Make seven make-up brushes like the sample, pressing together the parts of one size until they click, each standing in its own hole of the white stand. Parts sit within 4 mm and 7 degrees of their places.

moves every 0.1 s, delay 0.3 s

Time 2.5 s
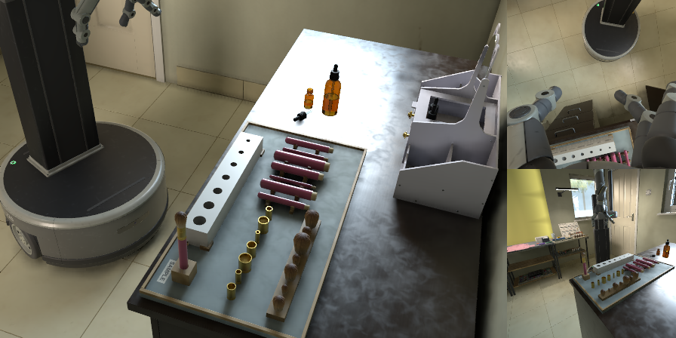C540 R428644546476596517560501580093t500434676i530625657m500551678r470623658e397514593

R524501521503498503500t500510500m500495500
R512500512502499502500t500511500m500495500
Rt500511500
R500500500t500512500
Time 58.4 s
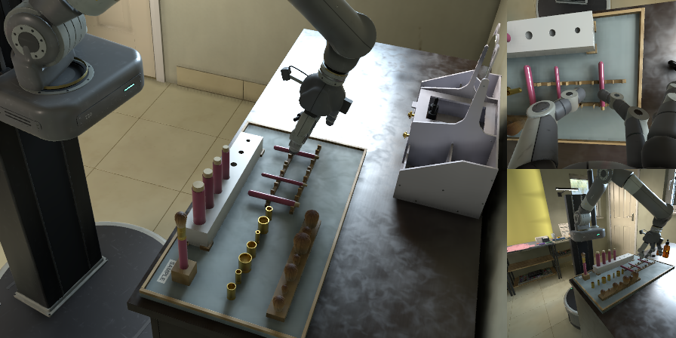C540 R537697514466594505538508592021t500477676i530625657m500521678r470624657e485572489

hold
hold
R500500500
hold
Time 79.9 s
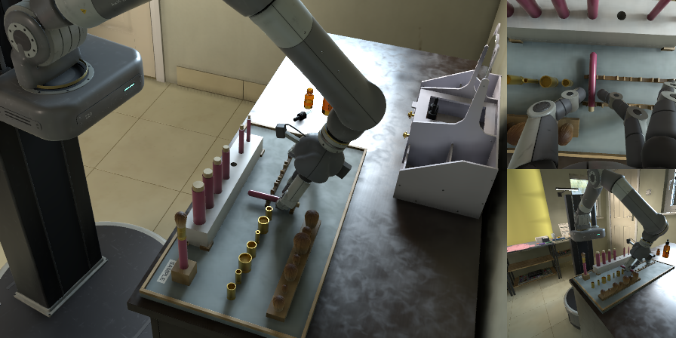C540 R526705475459591511532503595019t500477676i530622659m500520678r470625657e481575470

hold
Rt500504500i500503497m500496500
Rt500505500m500495500
Rt500505500
Rt500505500i500503497m500494500
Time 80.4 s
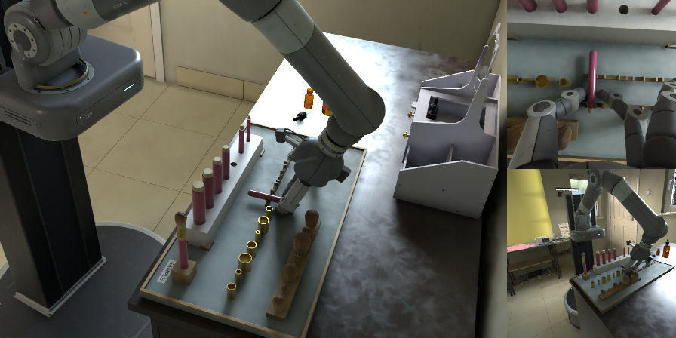C540 R526706475459591511532503595019t500477676i530622659m500520678r470625657e482576470

Rt500502500m500494500
Rt500500499
Rt500502499m500497499
Rt500510496i500502498m500485494r500496503
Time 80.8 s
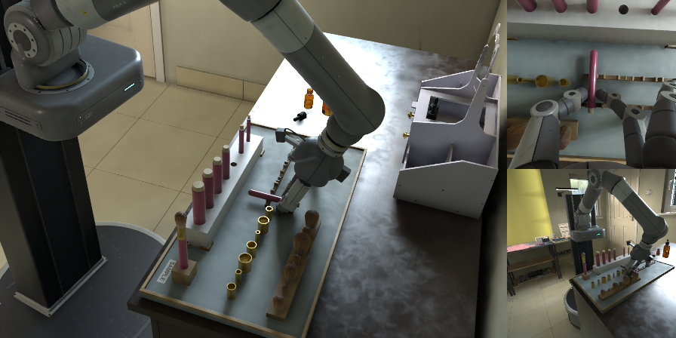C540 R526706475459591511532503595012t500482676i530621660m500517679r470625657e482576470

Rt500519493i500499501m500474487r500493506
Rt500524489i500495504m500466481r500493506
R499500500i500493506r500492506
R499493500i500492506m500466482r500492506
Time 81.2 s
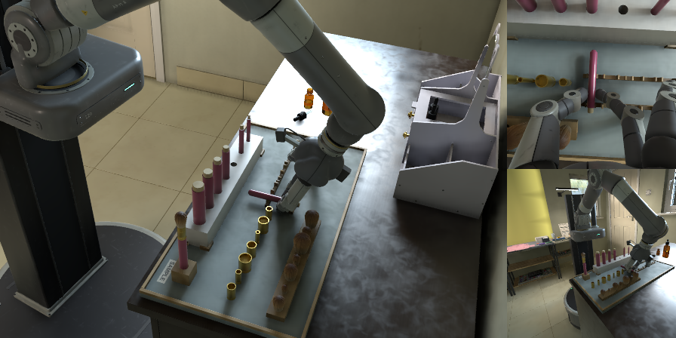C540 R526706475459591512532502595009t500483676i530620661m500515678r470623658e482576470

R499487500i500493505r500492506
R499487501499500500500t500521490i500495503m500466481r500492505
R498489502497501499500r500492505
R497486504493504496500i500501499r500492505
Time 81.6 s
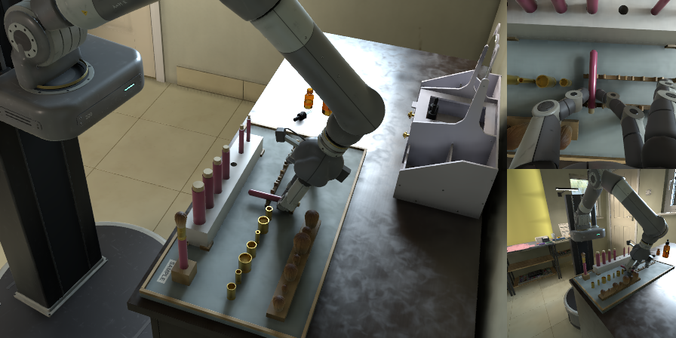C540 R526704474460591512533503594007t500485675i530611668m500515678r470616664e481574470

R496481507488509492500t500516493i500503498m500473487r500492505
R494478510483513489500t500517493m500472486r500492505
R492477511479515488500t500519491m500469484r500492504
R492477512478515487500t500521490m500466481r500492504
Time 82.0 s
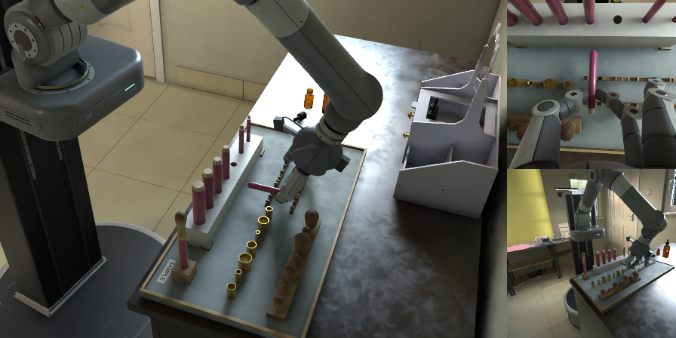C540 R525699475462592508536507593007t500485675i530603673m500515678r470608669e478569473

R492478512478515487500r500494503
R490480512479516487500r500496502
R488482513479516487500
R485484513478516487500
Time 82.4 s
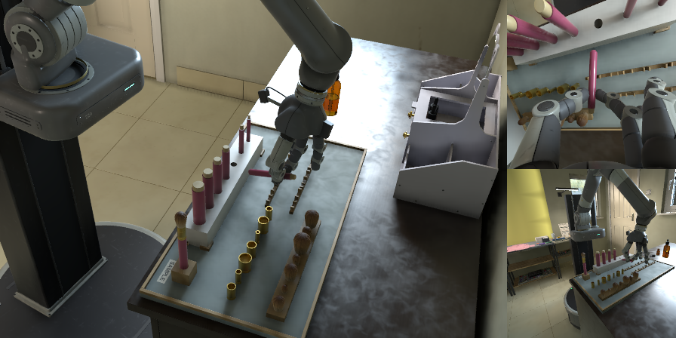C540 R522688480482597482561525575007t500484675i530603673m500515678r470597675e465549494

R483487514478516488500
R481490515478516488500
R480491515478516487500
R479493515478516487500
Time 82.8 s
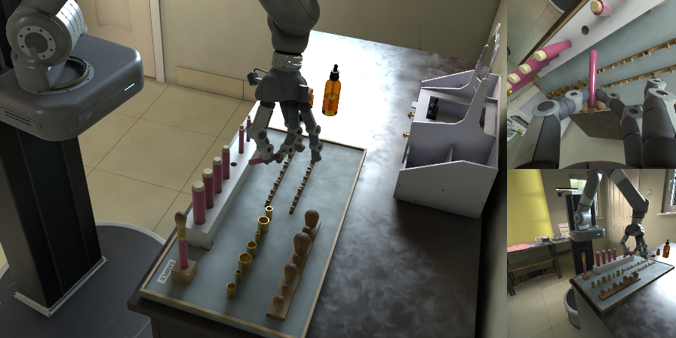C540 R517681484492591458580530551007t500484675i530604673m500515678r470595676e458544507

R479495515477517487500
R480497515477517488500
R481498516478516488500
R483500513480514489500
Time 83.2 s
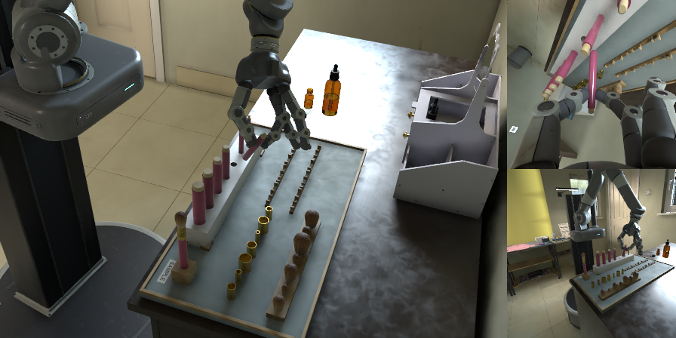C540 R509677490496574433595524520007t500484675i530604673m500515678r470595676e456545522

R486504511483512491500
R491506507489508495500
R495506503495504498500
R497504500t500520491m500468483
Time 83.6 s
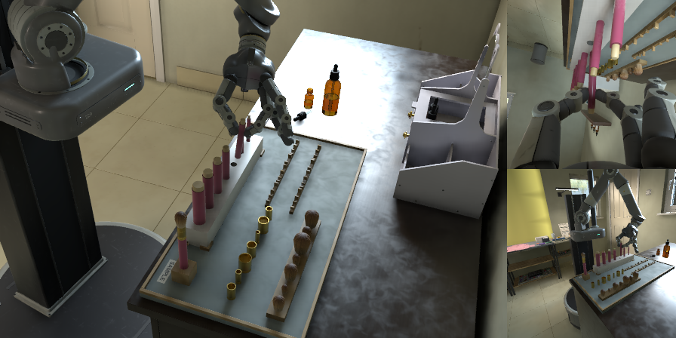C540 R500675496489551415599507492007t500484675i530604673m500515678r470595676e462554539

Rt500514494i500503498m500476488r500498501
Rt500509497m500483493r500497501
R500500500500500500500r500498501
Rr500500499
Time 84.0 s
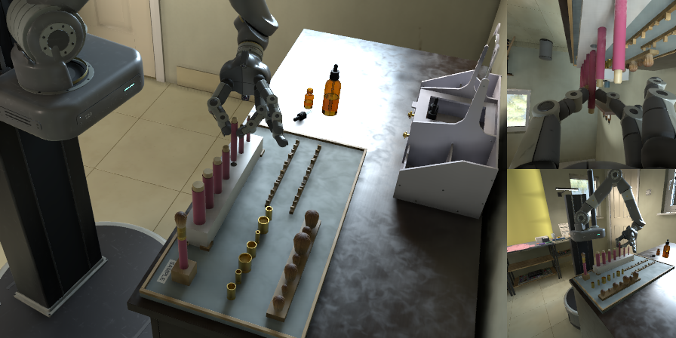C540 R497677498485542411599500483007t500484675i530604673m500515678r470595676e465560545

Rt500510496i500504497r500501499
hold
hold
R500501500
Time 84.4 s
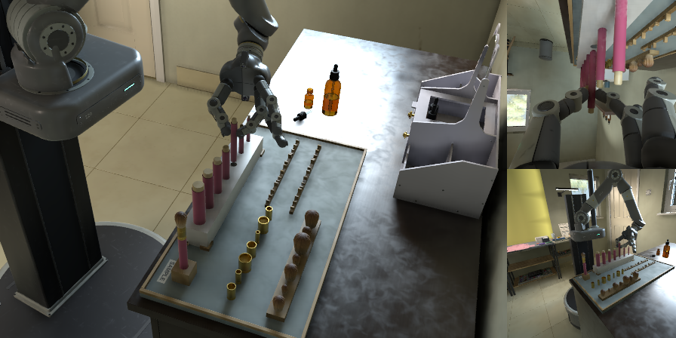C540 R497677498485542411599500483008t500484676i530603673m500515678r470593676e465560545

R500503500
R500506499
R500509499501500500500
R500512499
R500514500
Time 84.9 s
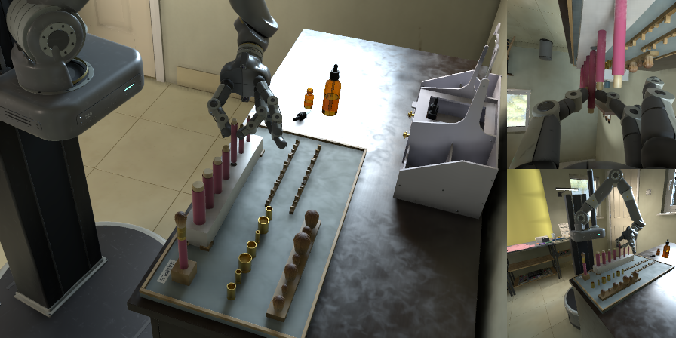C540 R497678498485542411599500483008t500484676i530602674m500515678r470593676e465560545

R500514500
R500514500
R500511500
R500507500
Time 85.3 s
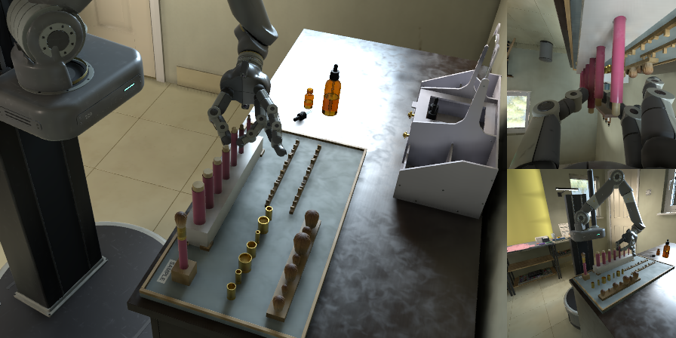C540 R498684498485543411599500483008t500484676i530602674m500515678r470593676e468564546

R500503500
hold
hold
Rt500508497i500505497m500487495r500501500
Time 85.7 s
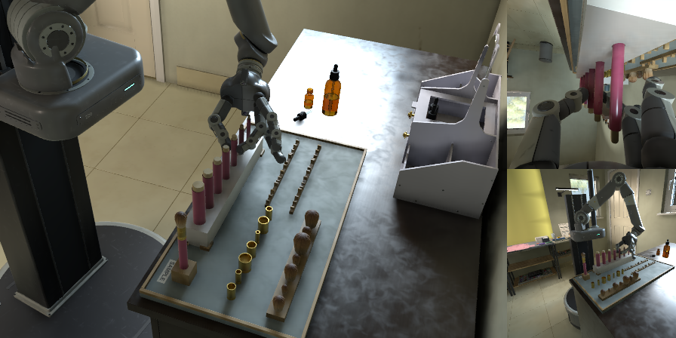C540 R498688498485543411599500483008t500484676i530602674m500515678r470593676e471567547

Rt500503499i500502499m500496498
Rt500499500i500501500m500501500r500499500
Rt500498500m500502500r500499500
Rt500496500m500502500
Rt500495500i500499501m500503500
Rt500488500i500511493m500511500r500516492
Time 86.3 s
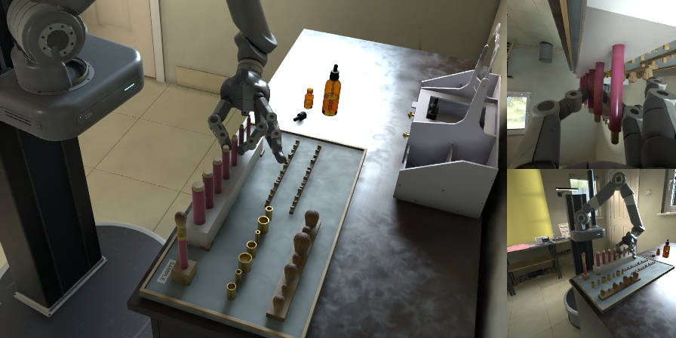C540 R498688498485543411599500483010t500483676i530603674m500517679r470594676e471567547

Rt500487500i500512492m500512499r500519490
Ri500517488r500523487
Rr500517488
Ri500506495m500502500r500512491
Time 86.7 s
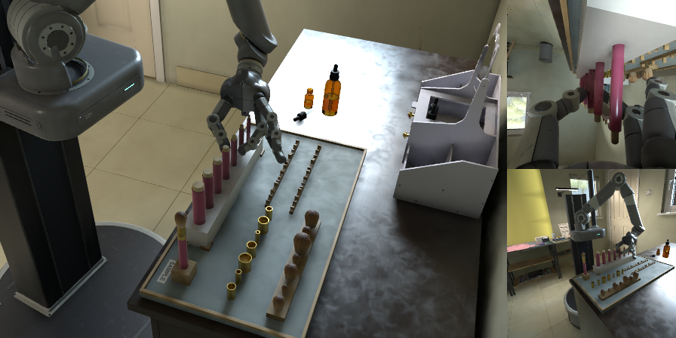C540 R498688498485543411599500483020t500478676i530604673m500521679r470596675e471567547

Ri500505496r500507494
R500499499i500505496r500505496
R500493496503500499500
R500484491506501498500i500505495
